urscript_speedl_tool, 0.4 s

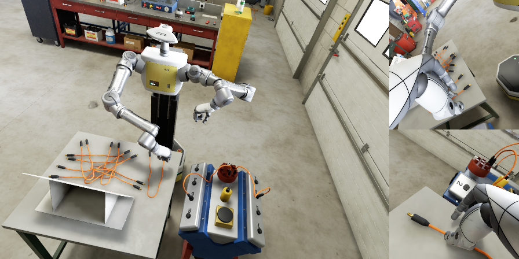R -37 1135 959, -1 98 17, 100 1 -1, 16, tips 15 28 134, 16 73 136, 7 47 80, -11 43 71. L 157 857 1044, 3 100 3, 99 -3 -11, 15, tips 15 -29 134, 16 -73 135, 7 -46 80, -11 -44 71. Base. Camera 1200, 10 66 74, 99 -14 0

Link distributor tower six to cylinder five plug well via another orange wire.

speedl(in_tool([0.093, 0.003, 0.063, -0.01, 0.00, -0.01]), a=5) # right
rq_move(217) # right
set_thumb([0.000, 0.000, 0.000]) # right
set_index([0.000, 0.000, 0.000]) # right
set_middle([0.000, 0.000, 0.000]) # right
set_ring([0.000, 0.000, 0.000]) # right
speedl(in_tool([0.000, 0.000, 0.000, 0.00, 0.00, 0.00]), a=5) # left
rq_move(218) # left
set_thumb([0.000, 0.000, 0.000]) # left
set_index([0.000, 0.000, 0.000]) # left
set_middle([0.000, 0.000, 0.000]) # left
set_ring([0.000, 0.000, 0.000]) # left
set_base([0.000, 0.000, 0.000])
